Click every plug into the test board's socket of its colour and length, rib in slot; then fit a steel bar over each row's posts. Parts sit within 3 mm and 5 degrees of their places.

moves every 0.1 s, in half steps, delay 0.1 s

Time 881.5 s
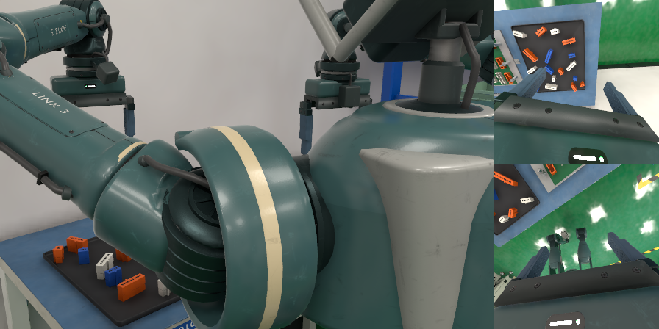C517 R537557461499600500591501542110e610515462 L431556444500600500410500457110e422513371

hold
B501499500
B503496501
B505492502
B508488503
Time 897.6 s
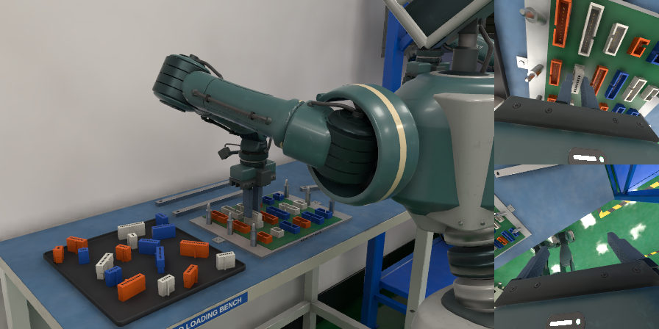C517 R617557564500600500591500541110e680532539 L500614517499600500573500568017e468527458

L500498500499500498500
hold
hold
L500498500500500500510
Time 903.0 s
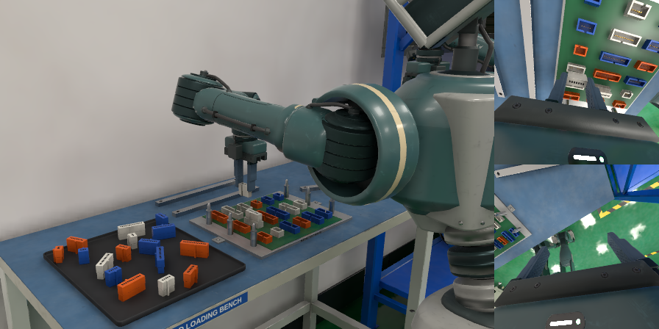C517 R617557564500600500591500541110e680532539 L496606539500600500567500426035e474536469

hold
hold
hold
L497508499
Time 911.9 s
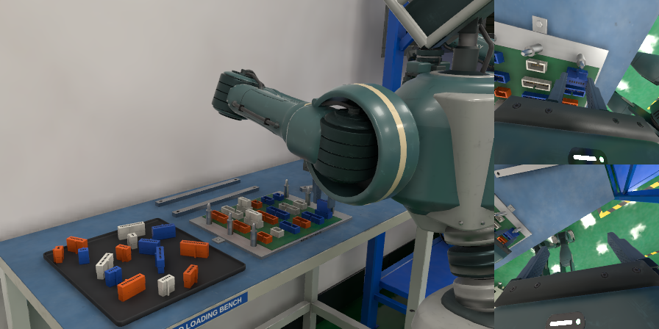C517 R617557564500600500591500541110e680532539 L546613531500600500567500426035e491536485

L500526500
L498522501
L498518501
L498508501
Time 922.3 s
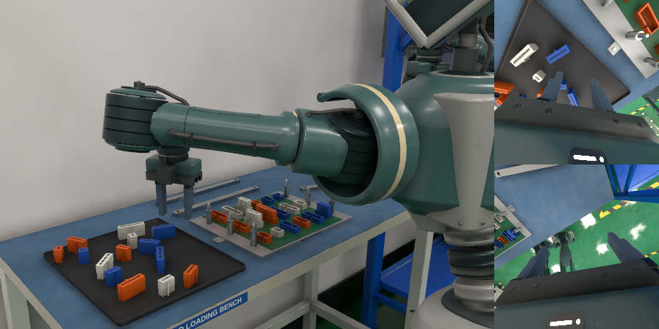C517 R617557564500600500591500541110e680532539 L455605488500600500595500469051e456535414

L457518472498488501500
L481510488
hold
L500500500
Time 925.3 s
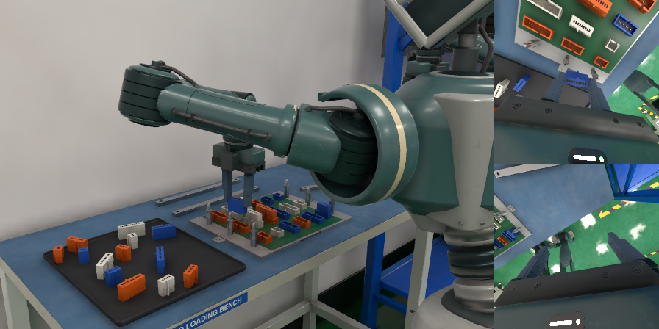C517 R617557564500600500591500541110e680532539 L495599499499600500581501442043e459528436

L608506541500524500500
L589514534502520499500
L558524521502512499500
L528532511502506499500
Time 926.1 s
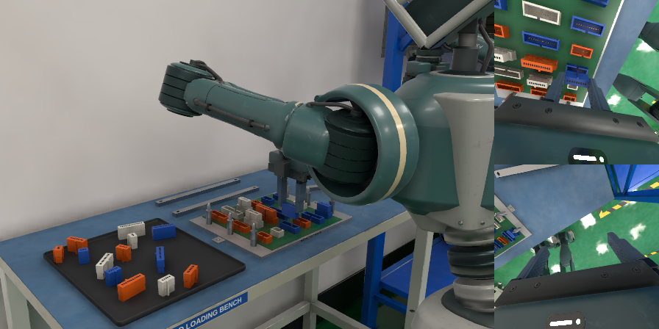C517 R617557564500600500591500541110e680532539 L522607509500600500567500426043e469530461

L500500500
hold
L500500500
L500506500
L500512500500502500500e502500503
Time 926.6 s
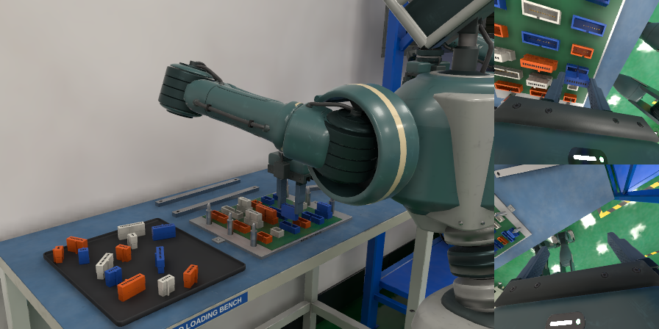C517 R617557564500600500591500541110e680532539 L522608509500600500567501426043e469530461

L500516500e503502505
L500514500
L502516499
L500518500
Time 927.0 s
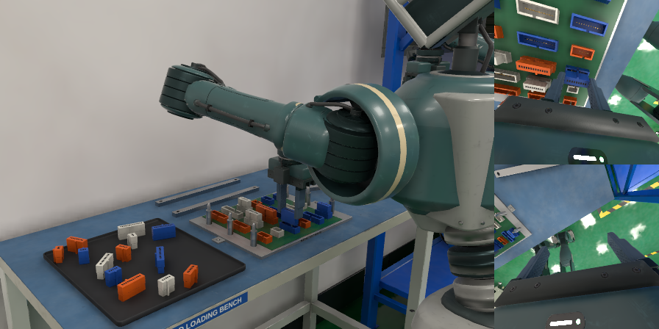C517 R617557564500600500591500541110e680532539 L522611509500600500567500426043e469531462

L500520500
L500520500
L500524500
L500526500
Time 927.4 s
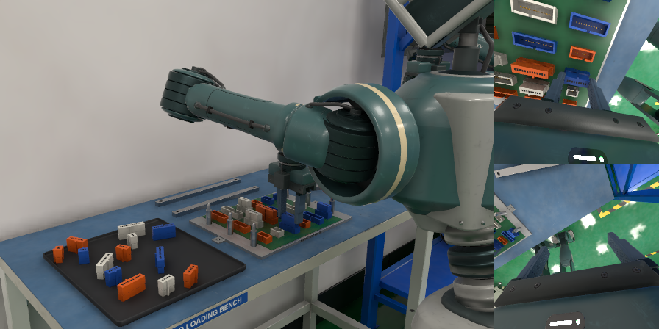C517 R617557564500600500591500541110e680532539 L523614509499600501567501426043e470533463

L498522501
hold
L500510500
L500500500
L500498500
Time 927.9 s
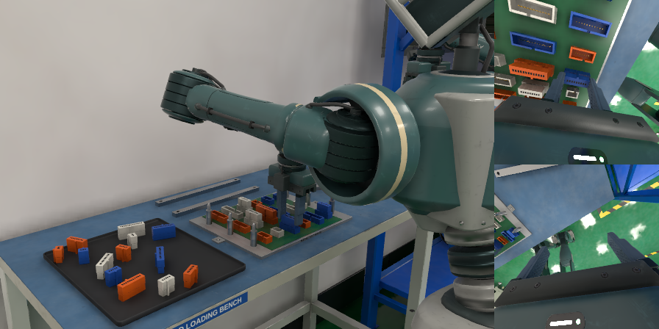C517 R617557564500600500591500541110e680532539 L522615509500600500567500426043e470534463

L500498500500500500500
hold
hold
L500498500500500500510
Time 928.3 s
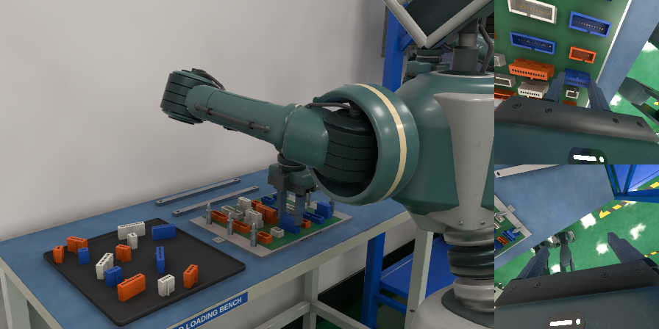C517 R617557564500600500591500541110e680532539 L522615509500600500567500426043e470534463

L500498500500500500506
hold
hold
L500496500
L500480500
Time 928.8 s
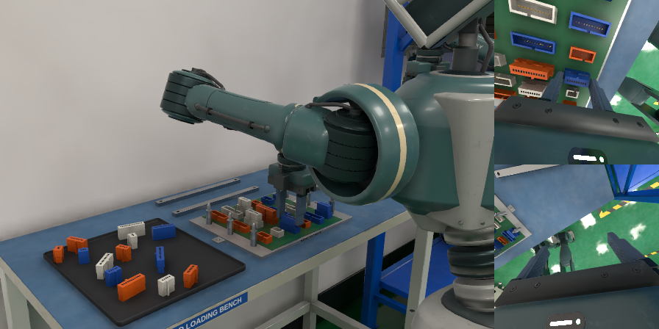C517 R617557564500600500591500541110e680532539 L522614509500600500567500426049e470533463

L496462498500500500518
L484452489500504500500
L466454479500508500500
L435472460500514500500e466484427
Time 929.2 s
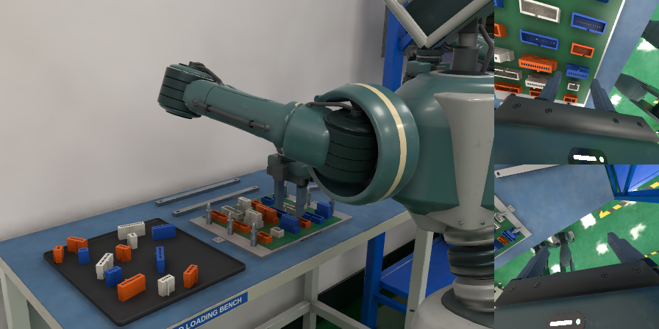C517 R617557564500600500591500541110e680532539 L521607508500600500566501425060e468530460

L407490445498520501500e457494400
L391498434498524501500
L386500430500526500500
L383502429500526500500
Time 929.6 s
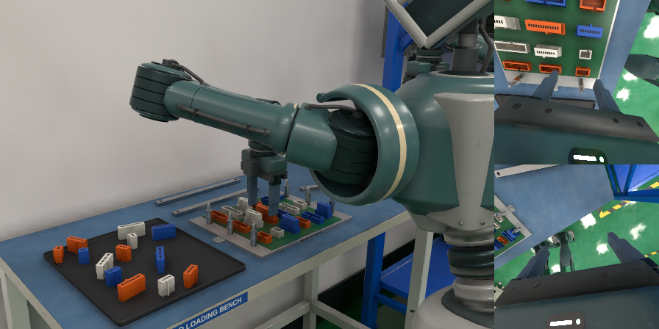C517 R617557564500600500591500541110e680532539 L502603497500600500555500416067e460529439

L382502427498526501500
L383500429498526501500e503520383
L384502431498526501500
L388512433498524501500
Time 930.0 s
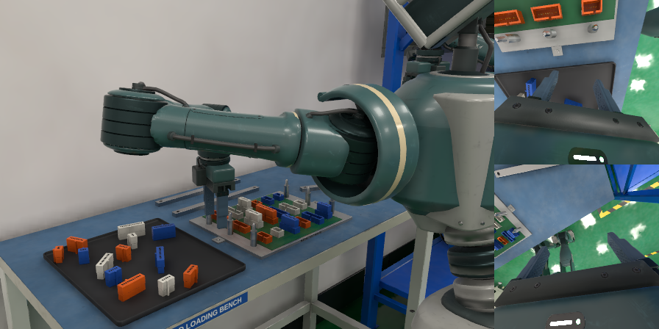C517 R617557564500600500591500541110e680532539 L477603481500600501537500407067e457535410

L395522438498522501500
L422524454499516503500
L452520471499510503500
L478512488
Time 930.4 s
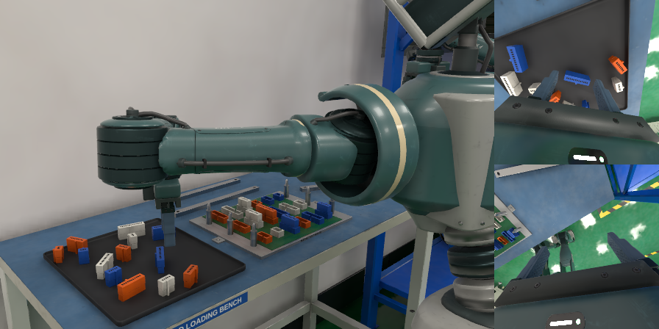C517 R617557564500600500591500541110e680532539 L456607468500600500522500402067e460541394

L493504497
hold
hold
L499512503500502500500
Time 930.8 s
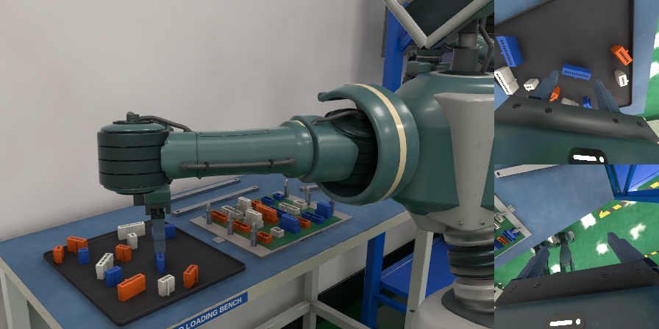C517 R617557564500600500591500541110e680532539 L453609466500600500520500402067e461542393

L499524503500504500500
L501530502
L500530500
L500524500
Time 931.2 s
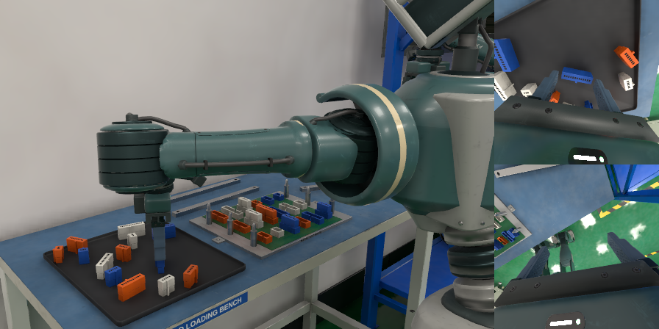C517 R617557564500600500591500541110e680532539 L453614467500600500518500402067e460542394

L500518500500500500460
L500508500500500500460
L500502500500500500460
L500500500500500500490
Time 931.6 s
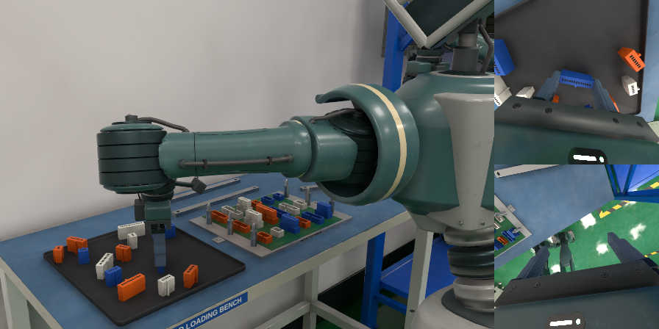C517 R617557564500600500591500541110e680532539 L453617467500600500518500402059e460542395

L500498500500500500490
L500480500500500500490
L501456502
L509434506500498500500
L522426520500494500500
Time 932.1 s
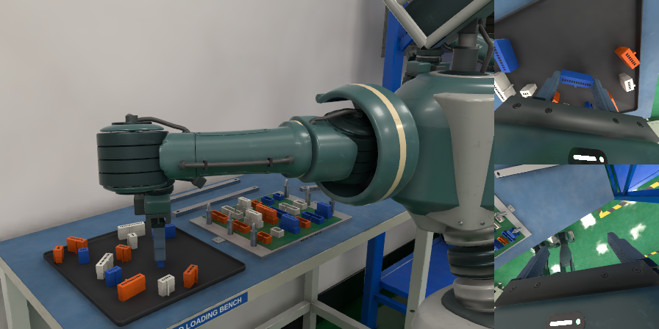C517 R617557564500600500591500541110e680532539 L453612467500600500518500402059e460542394

L545442545500490500500e489470540
L568464571500484500500e483460572
L584484587500478500500e483464598
L594496595499476498500e488468613
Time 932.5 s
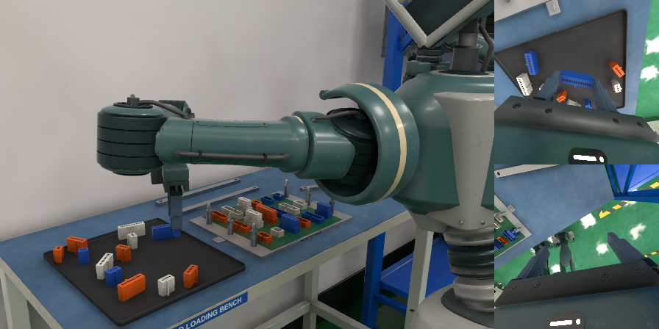C517 R617557564500600500591500541110e680532539 L462600476499600500526500403059e458536402

L598500597501476497500e499468623
L599502599502476499500e510472626
L598502597502476499500e522480630
L598500597502476499500e532482624
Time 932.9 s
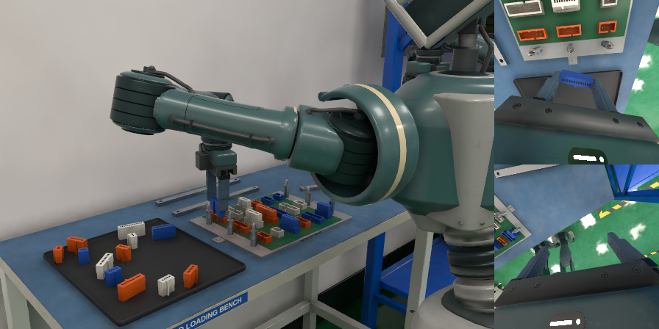C517 R617557564500600500591500541110e680532539 L483599497500600499543499410059e458529429

L597500600502476499500
L596502598502476499500
L589506591502478499500
L576510577502480499500
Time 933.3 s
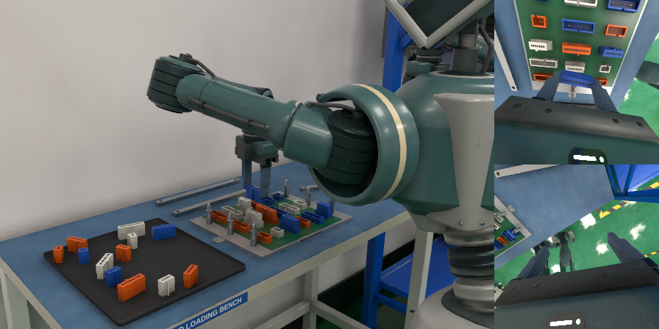C517 R617557564500600500591500541110e680532539 L505599519500600499559499419059e467527457

L552522553502486499500
L528534530
L507534512503498501500
L499526503
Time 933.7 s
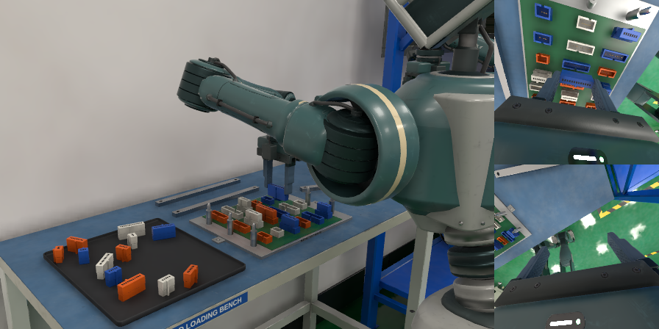C517 R617557564500600500591500541110e680532539 L517604531500600499567500426059e477530471

L500512500
L500504500
hold
hold
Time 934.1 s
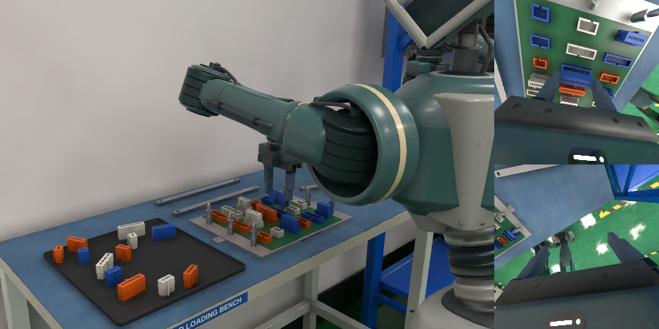C517 R617557564500600500591500541110e680532539 L517607531500600500567500426059e477532472

L497508499
L497514499
L500516500e502502503
L500514500e502502503
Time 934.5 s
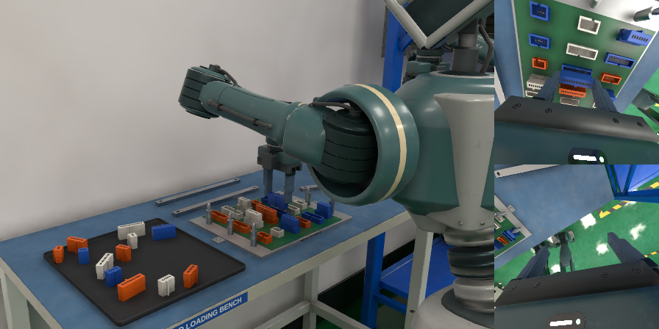C517 R617557564500600500591500541110e680532539 L516609531499600500567500426059e477533472

L500514500e501504502
L500518500
L501518502
L500522500
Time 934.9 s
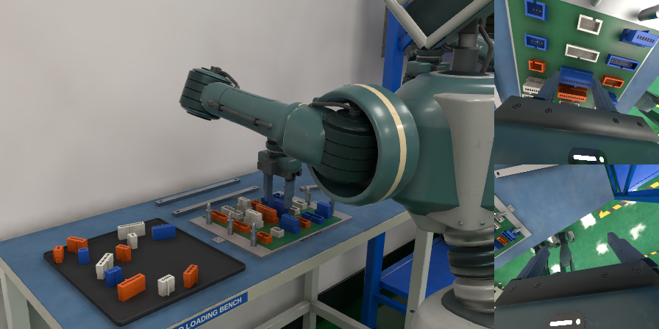C517 R617557564500600500591500541110e680532539 L517613531500600500567500426059e477533472

L500524500
L498526501
L498526501499500498500
hold
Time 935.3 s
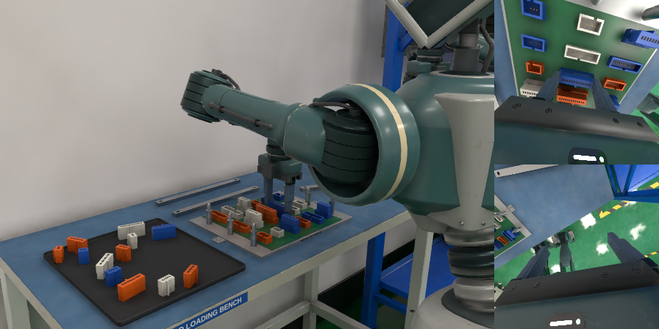C517 R617557564500600500591500541110e680532539 L517615531499600500567501426059e477535473

L499508498
L499500498
L500498500
hold
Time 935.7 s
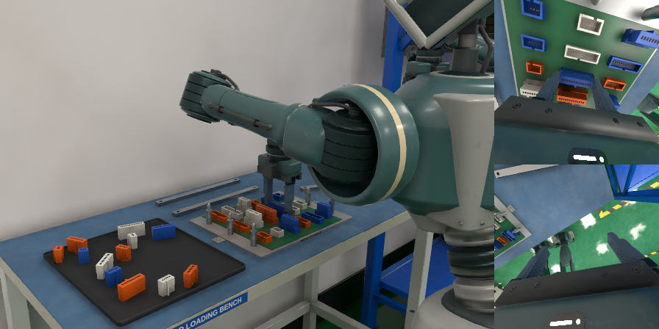C517 R617557564500600500591500541110e680532539 L517615531500600500567500426059e477535473

hold
hold
L500498500500500500510
L500498500500500500506
hold
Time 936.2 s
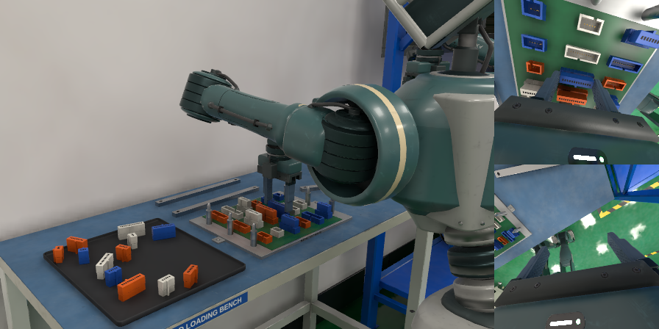C517 R617557564500600500591500541110e680532539 L517615531500600501567501426065e477535473

hold
L499496498
L499482498
L497466499
L487454494500502500500
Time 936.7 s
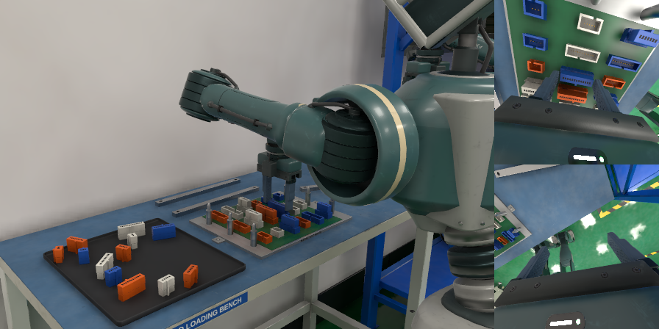C517 R617557564500600500591500541110e680532539 L517613531500600500567500426065e477534472

L471450487500504500460
L441468473500508500500
L414488459497512499500
L395500452497514499500e452502426
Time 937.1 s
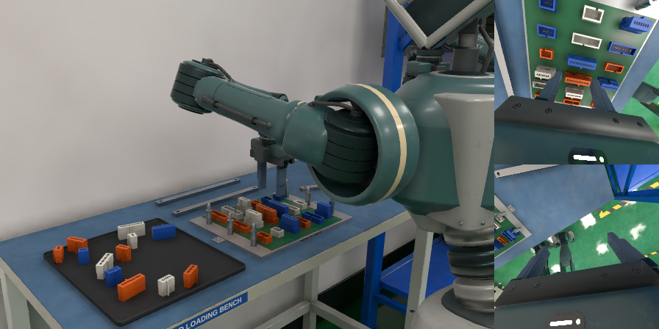C517 R617557564500600500591500541110e680532539 L510604528500600501565501424050e472530465

L386500448500516500500e455502420
L383500448500516500500e460504417
L384500445500516500500e467506417
L384502445501516502500
